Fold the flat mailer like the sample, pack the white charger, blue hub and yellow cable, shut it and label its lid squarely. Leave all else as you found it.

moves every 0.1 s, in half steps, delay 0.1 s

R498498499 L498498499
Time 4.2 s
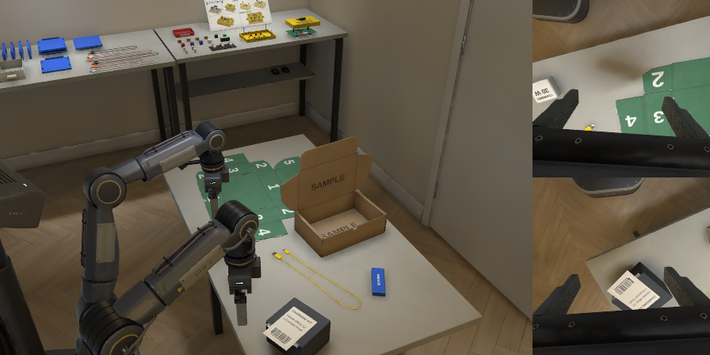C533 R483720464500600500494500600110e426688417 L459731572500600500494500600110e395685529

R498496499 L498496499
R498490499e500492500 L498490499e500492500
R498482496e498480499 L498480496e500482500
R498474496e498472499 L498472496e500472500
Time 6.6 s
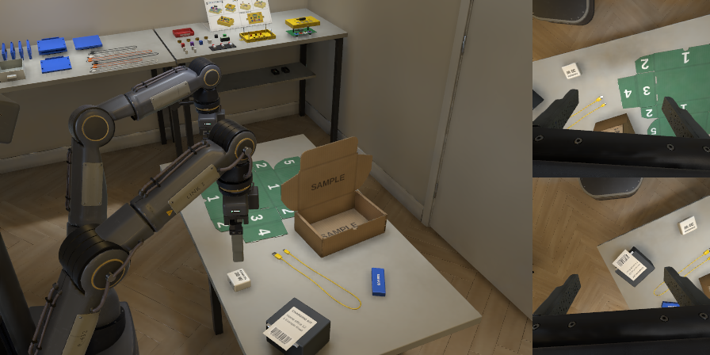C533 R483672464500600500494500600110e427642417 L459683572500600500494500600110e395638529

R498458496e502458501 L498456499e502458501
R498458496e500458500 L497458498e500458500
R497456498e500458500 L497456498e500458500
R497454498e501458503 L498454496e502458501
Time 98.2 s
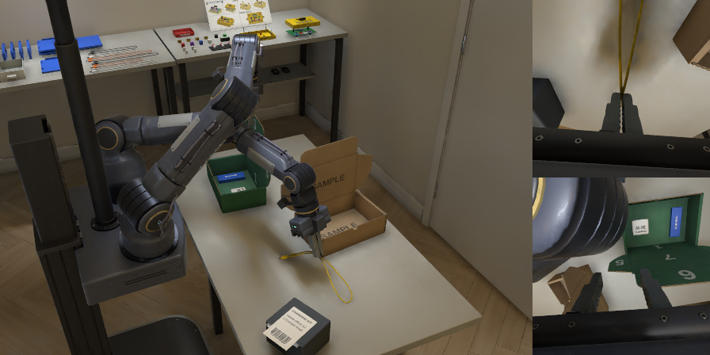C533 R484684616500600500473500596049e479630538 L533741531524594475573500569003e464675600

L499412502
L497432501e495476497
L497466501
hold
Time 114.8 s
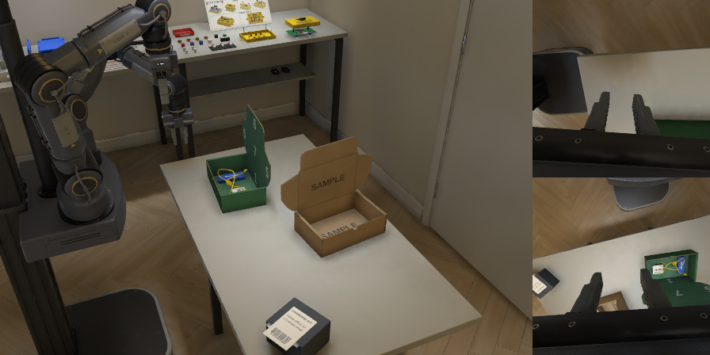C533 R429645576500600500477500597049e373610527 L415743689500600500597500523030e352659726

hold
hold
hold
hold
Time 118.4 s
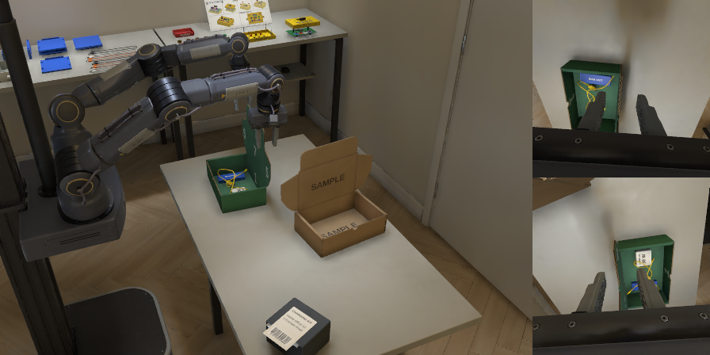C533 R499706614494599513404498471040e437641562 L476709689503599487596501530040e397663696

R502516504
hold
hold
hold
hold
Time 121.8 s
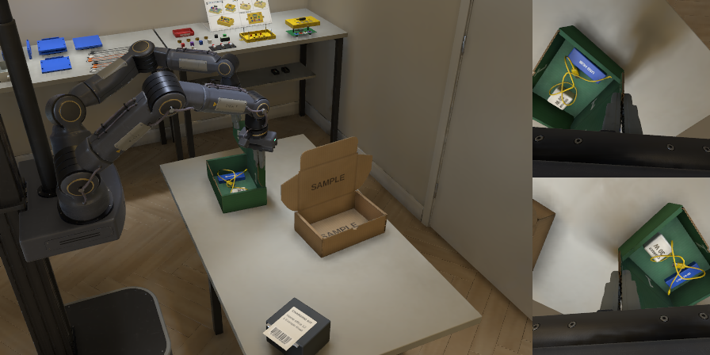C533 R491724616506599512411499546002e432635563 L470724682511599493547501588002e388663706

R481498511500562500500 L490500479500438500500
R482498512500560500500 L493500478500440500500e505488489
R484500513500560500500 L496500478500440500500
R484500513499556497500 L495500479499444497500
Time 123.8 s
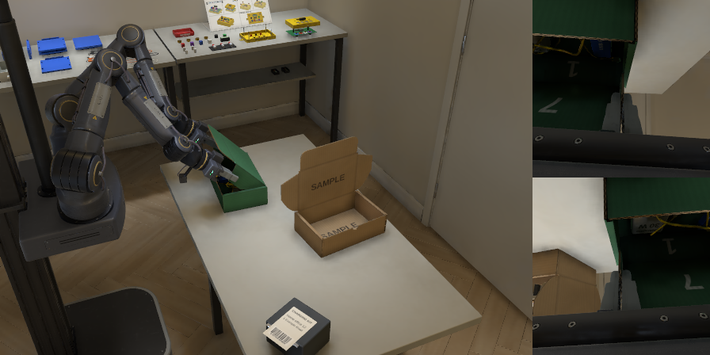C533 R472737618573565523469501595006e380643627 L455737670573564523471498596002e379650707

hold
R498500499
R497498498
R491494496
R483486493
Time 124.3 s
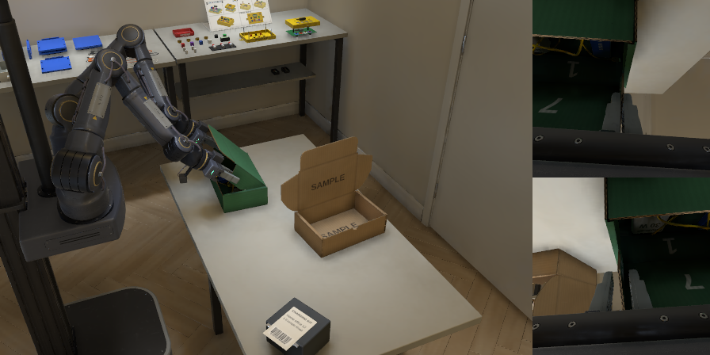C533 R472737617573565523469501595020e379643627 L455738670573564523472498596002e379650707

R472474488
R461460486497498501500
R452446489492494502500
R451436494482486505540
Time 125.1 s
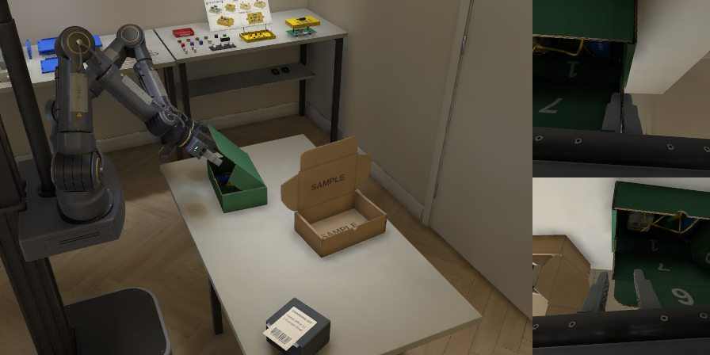C533 R457717616565573521455515588047e368615598 L455738670573564523472498596002e379650707

R499500502500500500528
hold
hold
hold
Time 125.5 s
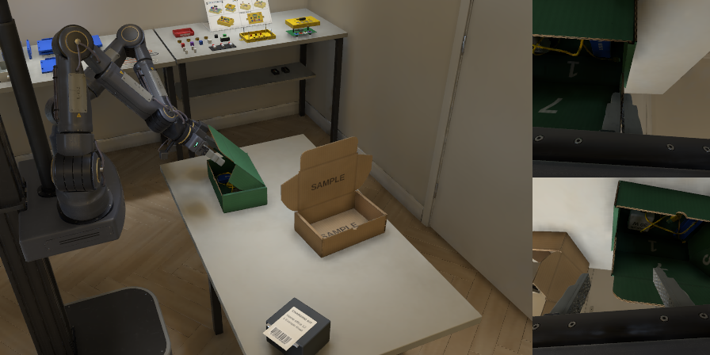C533 R457717617565573521454516587082e368615598 L455738670573565523472498596002e379650707

hold
hold
R499500497
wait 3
R488478507486488507500
R481454514473476511500
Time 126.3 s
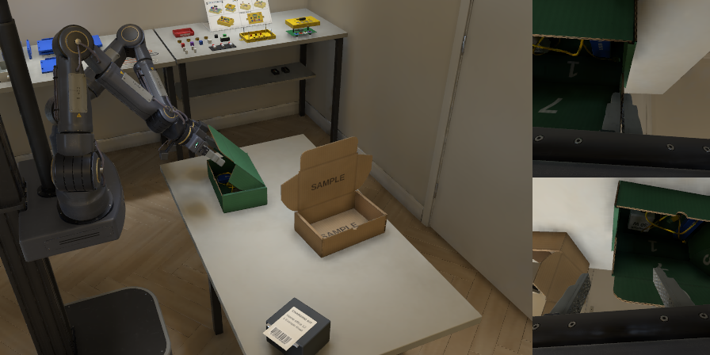C533 R457718617564574520453517587082e370613593 L455738670573565523472498596002e379650707

R485438519469468513500
R487440527466462515500
R490444537466458518500
R490452547468456519500
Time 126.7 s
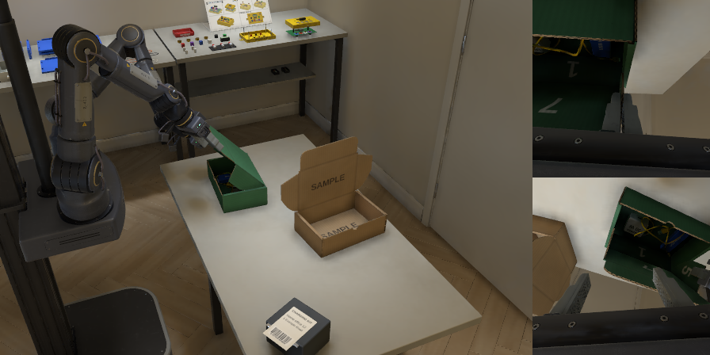C533 R454705622551584516432529567082e386607565 L455738670573565523472498596002e379650707

R494460552469454520500
R499470555471452522500
R504482558474452521500
R508492563477452520500
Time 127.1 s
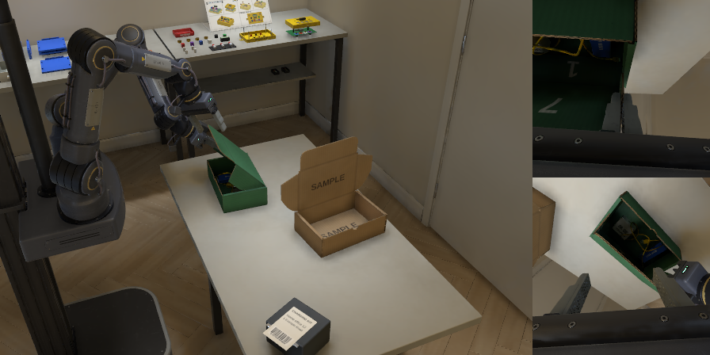C533 R454698633533594511410528534082e396610570 L455738670573565523472498596002e379650707

R513506564478452522500
R518518567482452524500
R522530568486454522500
R524538569488454521500
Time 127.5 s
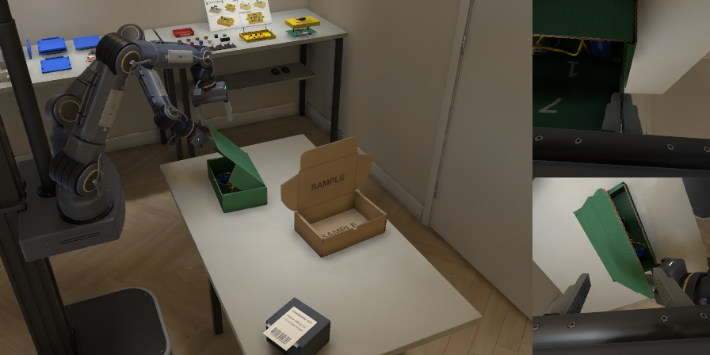C533 R458700648513599504401513497082e409621585 L455738670573565523472498596002e379650707

R520542559491462518500
R516544547496472514500
R505538528498484506500
R490528508
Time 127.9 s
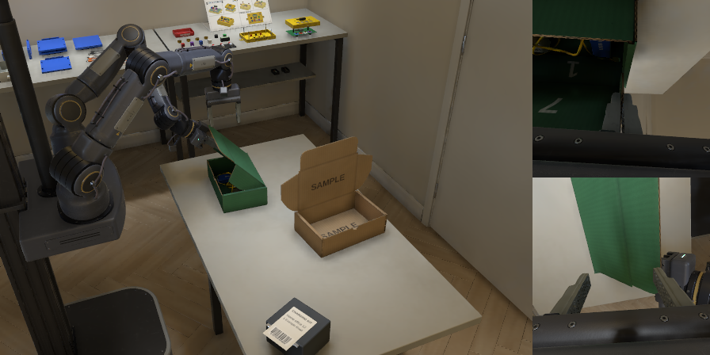C533 R462709659500600500404500471082e419634597 L455738670573565523472498596002e379650707

R483514496
R487508494 L499498497498500499518
R495504497500500500500
hold
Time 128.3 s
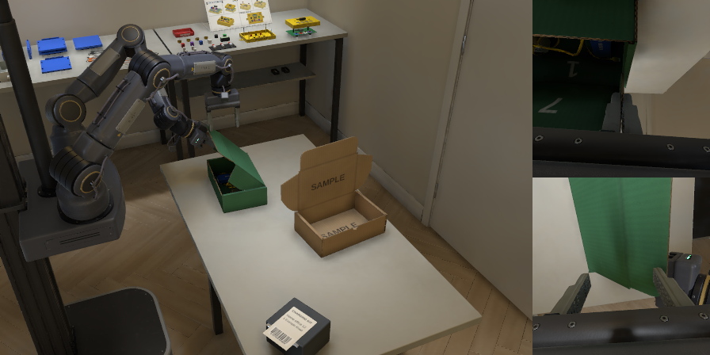C533 R460713660501600500404501471082e418634596 L455738670573564522472499596002e379650707

R498500496
hold
hold
hold
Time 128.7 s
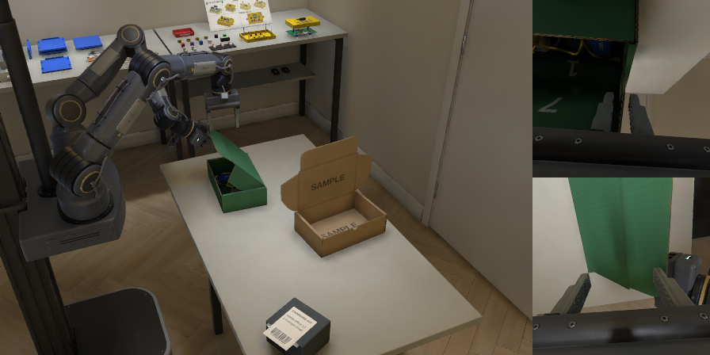C533 R460713660500600500404500471082e418634596 L456738670573564522472499596020e379650707

L497496498
L492494497
L483484493
L471472490
L465458495501504506500
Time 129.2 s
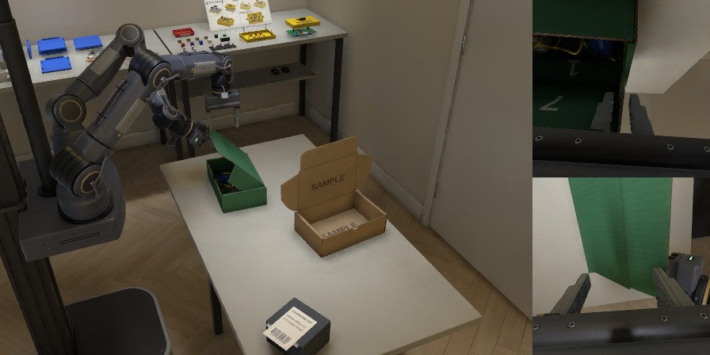C533 R460713660500600500404500470082e418634596 L453736669573564522472499596020e377647707

L463446509502514511480
L477450523503522517500
L496464531503528521500
L510474536502530523500e452444468
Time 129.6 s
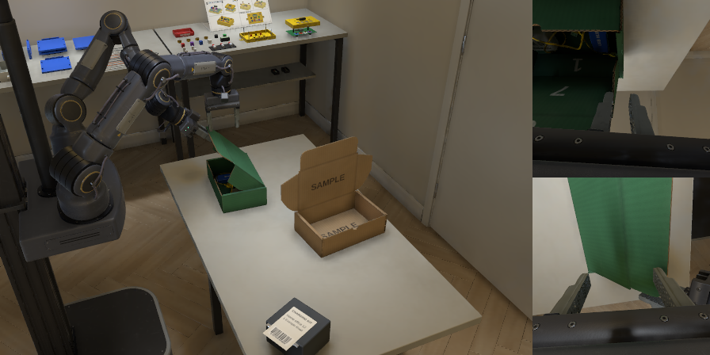C533 R460713659500600500404500470082e418634596 L447726673569570515483495598013e362633705

L514478533501530520500e470456466
L518484527500528514500e487478479
L522492524502526511500
L523496523502526511500
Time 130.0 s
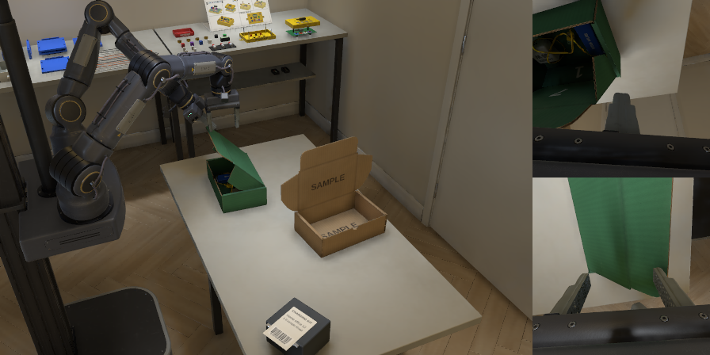C533 R460713659500600500404500470082e418634596 L451722680561579502505493600000e358627701

L523498523501528513500
L530504527501536513500
L538508530498544513500
L548514530497552512500
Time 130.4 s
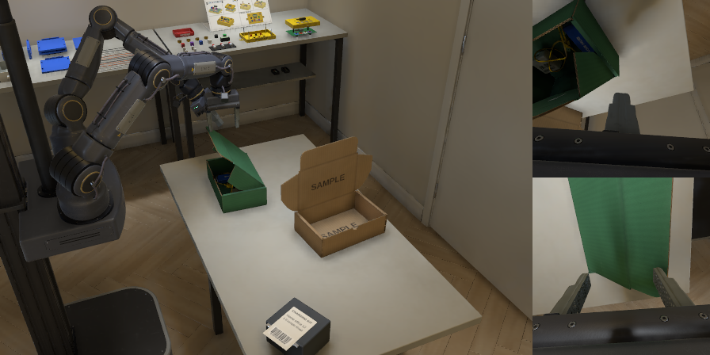C533 R460713659500600500404500470082e418634596 L458722686553584490528494596000e360642714

L555522522496558507500
L558536507493562500500
L558548493489562498500
L556556477487560494500
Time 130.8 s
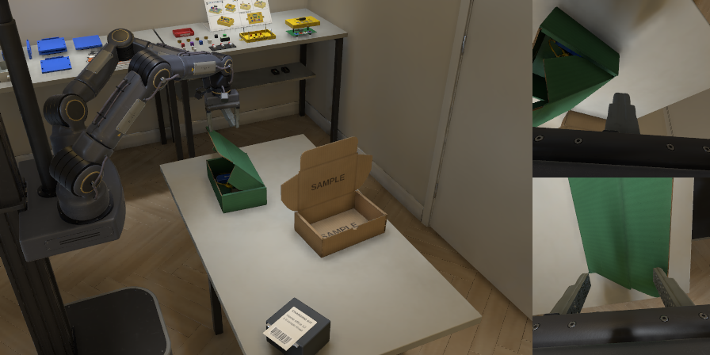C533 R460713659500600500404500470082e418634596 L470729690539585465566501575000e372668720

L551562464483556489500
L548566457483550486500
L545564455484544484500
L537558455486536486500
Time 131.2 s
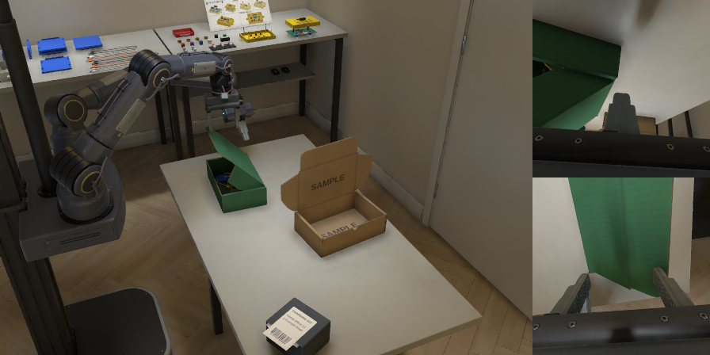C533 R460713659500600500405500470082e418634596 L481742682526576441590503544000e389690711

L522548457489522491500
L511534462496510495500
L503514481
L499502494500500500500
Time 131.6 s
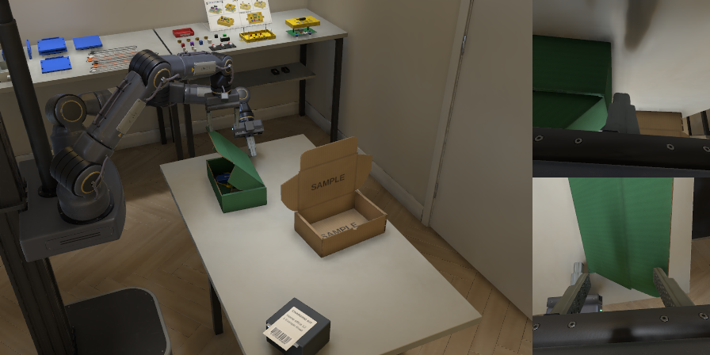C533 R460713659500600500404500470082e418634596 L485752674521571433595500530000e396697703

L498498499500500500500
hold
hold
hold
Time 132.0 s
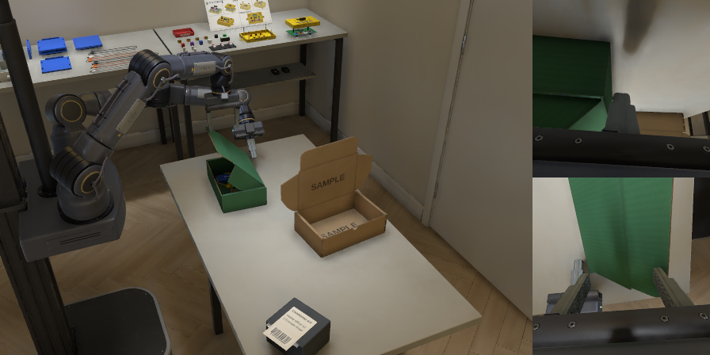C533 R460713659500600500404500470082e418634596 L485752674521571433595500530000e396698703

hold
L497496498
hold
hold
R471526490501500498500 L491498496
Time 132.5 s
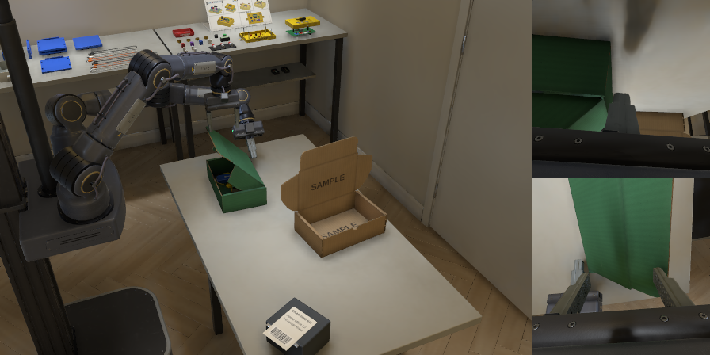C533 R460713659500600500404500470082e418634596 L485752674521571433595500530000e396697703

R445556482501498498500e480478494 L482498495
R437576479500498500500e487490501 L482498495
R446586480498500506500e503510509 L489498495
R458596484497500512500
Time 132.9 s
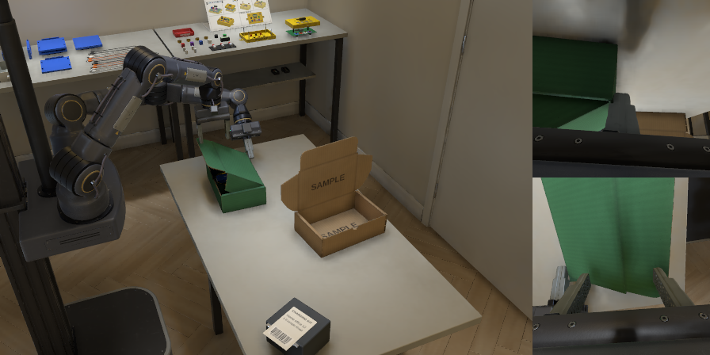C533 R449728656499600500405499470082e416632596 L482752673521571433595500530000e393697707

R470592487494500516521
R473574489497500512500
R475554490499500504526 L497498498
R478536490502500494500
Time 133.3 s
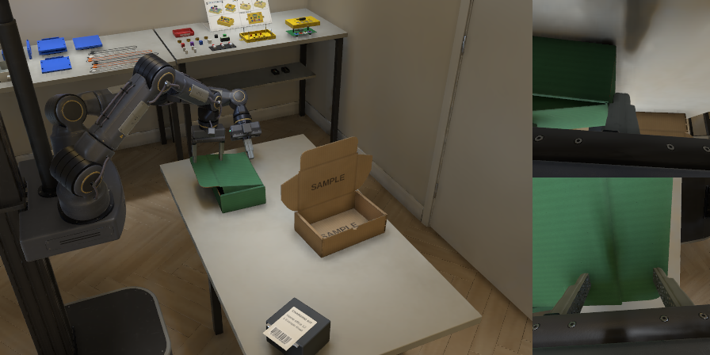C533 R443744654491600497405491470087e420638600 L482752673521571433595500530000e393697707

R481528492503500488500
R491512496504500491500
R495504497
R499500497
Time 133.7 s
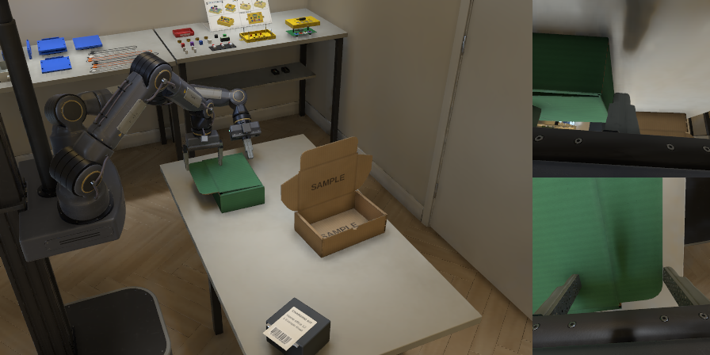C533 R440748654497600499405497470108e417637601 L482752673521571433595500530000e393697707

hold
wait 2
R487496494501498496500 L493498500500496500500
R478494493504498491500 L484498502500494500500
R483504496507494483500 L479498503500494500500
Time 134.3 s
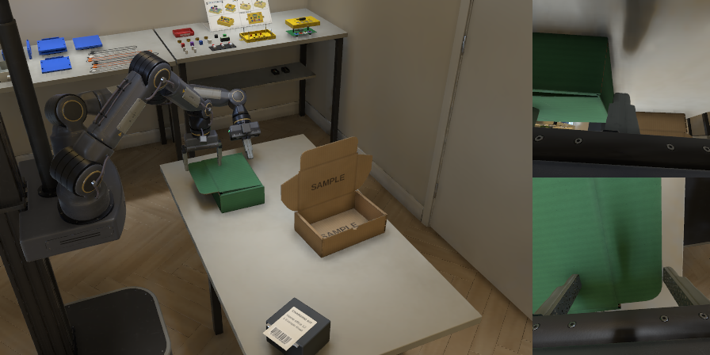C533 R439748653500600500405500469108e415635601 L481752673522571433595500532000e390696709

R498516499507494478500 L480498501500496500500
R512516503506496484500 L489498502
R522508507503498492500 L496498499500498500500e495508504
R523504506504500486500
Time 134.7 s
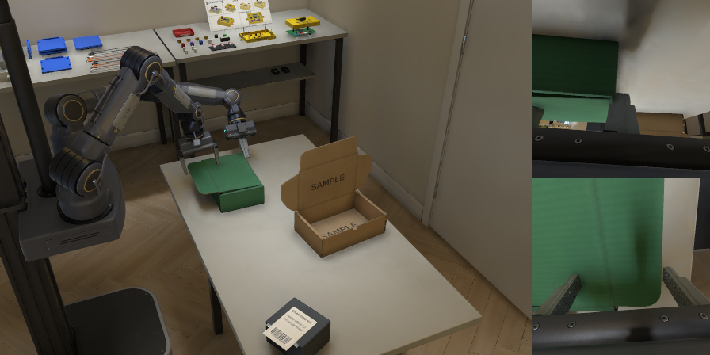C533 R440750654512599504407513466108e411634603 L478752674524571434594500534000e387696712

R515502503510500475500
R516496506517500461500
R520490506520500453500
R525480510516500462500 L493500493
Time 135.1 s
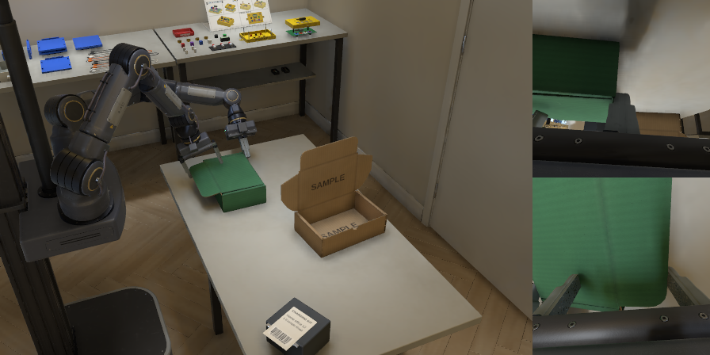C533 R443751654535593512413537468110e395631612 L479751675526571434593499536000e387696713

R532474514510500478500
R544472517504502493500
R553472521501502503472
R551480517496502514500
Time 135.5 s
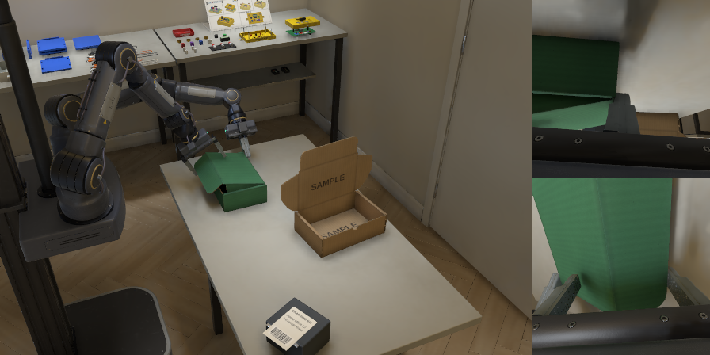C533 R449746657540591514415542468109e395631611 L479752675525571434593499535000e387696713

R545486516494502516500
R534490511504502491500
R516502506514500468500
R506516502510500478500
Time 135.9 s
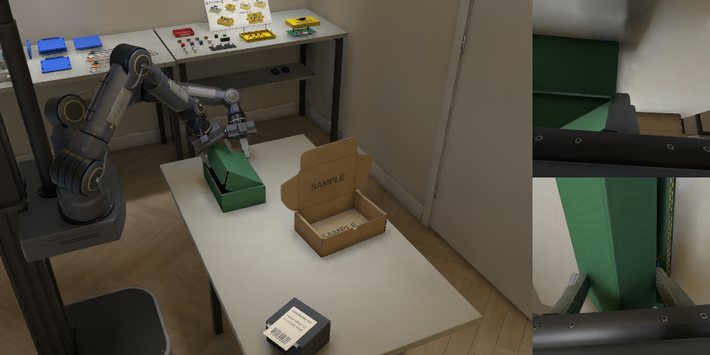C533 R456745659544588516417547469082e396633612 L479752674525571434594500535000e387697713

R506520502502500497504
R506520499493502517500
R499520494488502533506
R494518494485502543500
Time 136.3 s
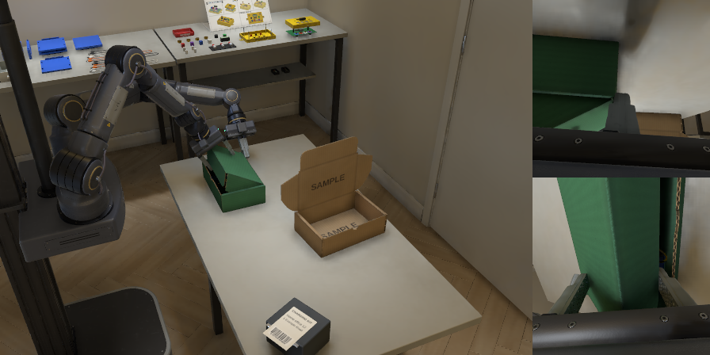C533 R457747660540591513415542468093e403635611 L479752675525571434594500535000e387697713

R493514493485500548515
R491512492482500548500
R491502492485500543500
R483500489488500535500
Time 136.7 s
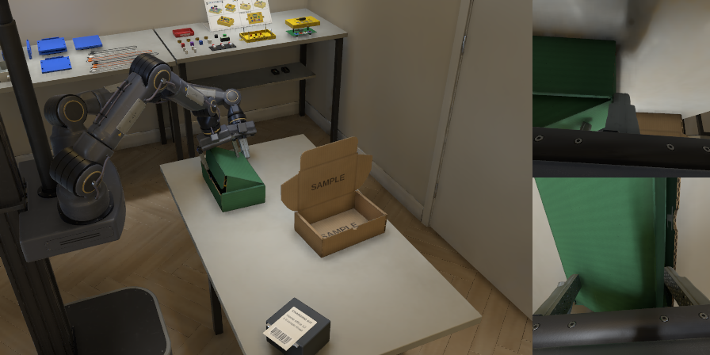C533 R456747660515599505407515466108e418640603 L479752674524571434594500535000e387697713

R477498487490502529500
R468490483494502516500
R451486479499500504500
R439478476503500499500
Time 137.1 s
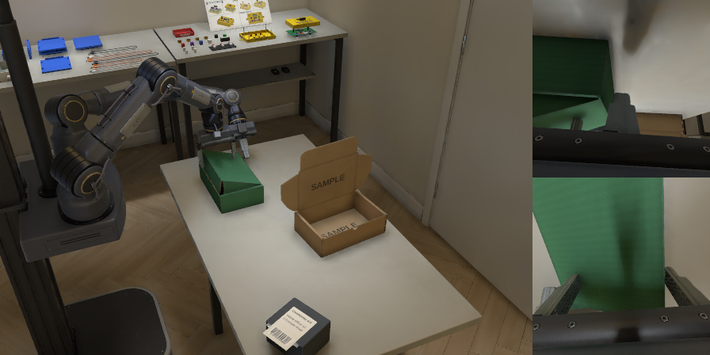C533 R450746657505600501406505466108e419639600 L479752674524571434594500534000e387697713

R440480474
R459498482499500504500
R480520491498500506500 L499498497
R489530495497500508500 L503496499
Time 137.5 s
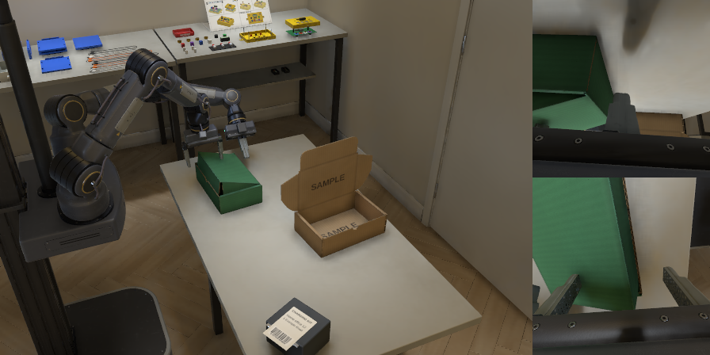C533 R441745654504600502406505466108e416634599 L478752674524571434594500534000e387697713

R493528496496500509500 L506488502
R495524497 L509474501
R497520498 L511466502
R497514498 L504474501
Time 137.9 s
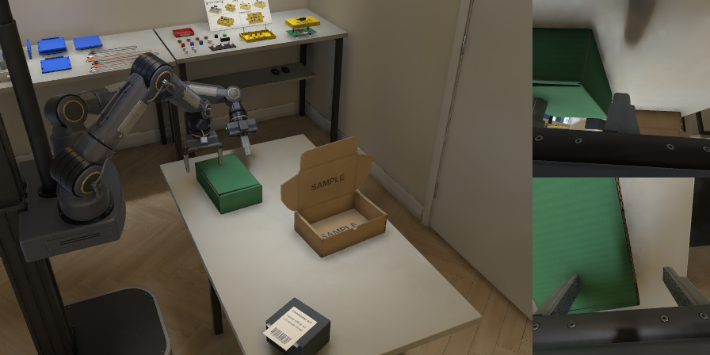C533 R441750654501600500406501466108e418638600 L480747675524571434594500534000e389694711

R498510499
hold
R497504498
R497488498
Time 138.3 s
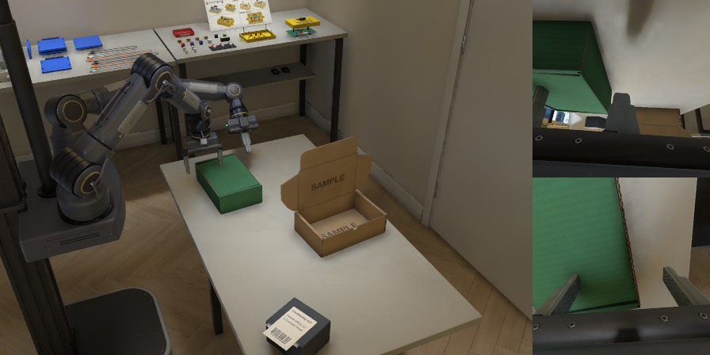C533 R441750654501600501406502466108e418638601 L481746675524571434594500534000e389694711

R498468499
R499448497
R499444497
R498464499 L499498497
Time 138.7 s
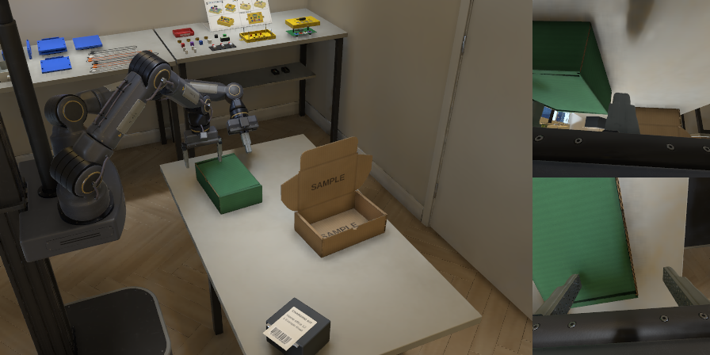C533 R441742654500600500406500466108e417634597 L481746675524571434594500534000e389694711

R498486499
hold
hold
B500499501
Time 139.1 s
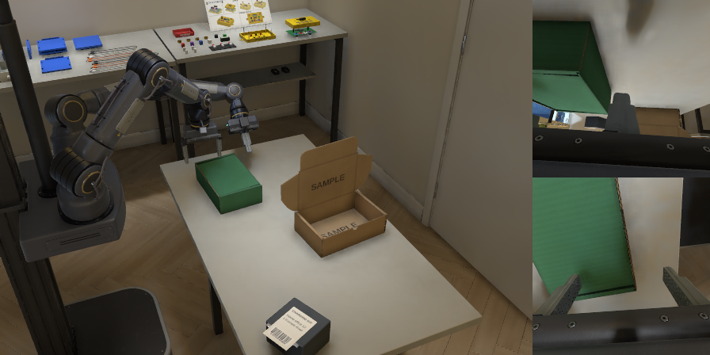C533 R440740654500600500406500466108e416633596 L481746675524571434594500534000e389694711

B499490511
B498475528
B497461545
B497453553
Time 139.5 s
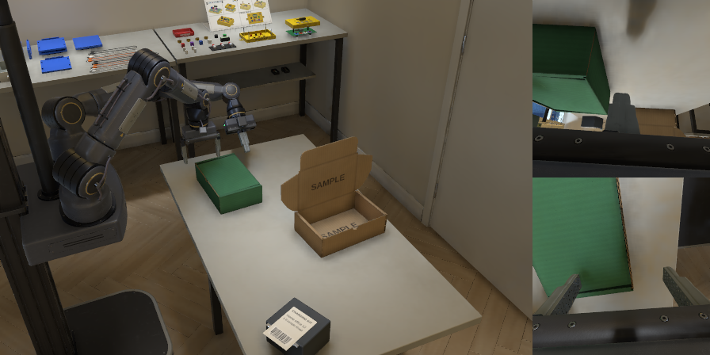C533 R439740653500600500409500459108e419633593 L477746677529571435591500541000e383694706

B497454552
B497462543
B498478526
L497498501
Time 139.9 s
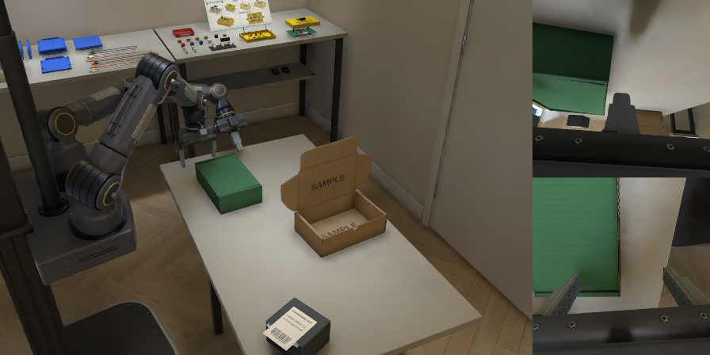C533 R437740649500600500415500448108e424633589 L472746678537571440585500552000e375694696

hold
hold
hold
hold
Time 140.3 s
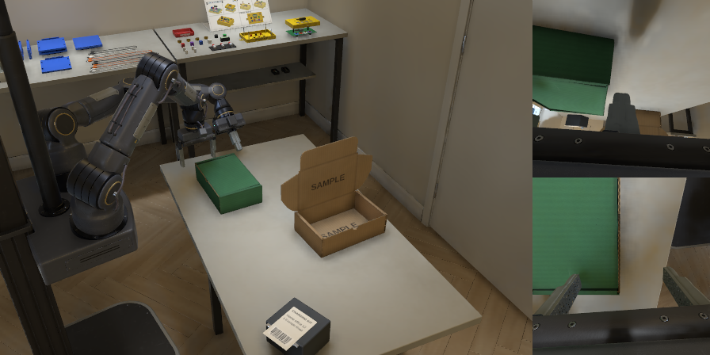C533 R436740651500600500415500448108e424633589 L472746679537571440585500552000e374694696

hold
hold
R504488483501504498500 L497484493502500501500
R508478462504510498500 L496470485505502503529
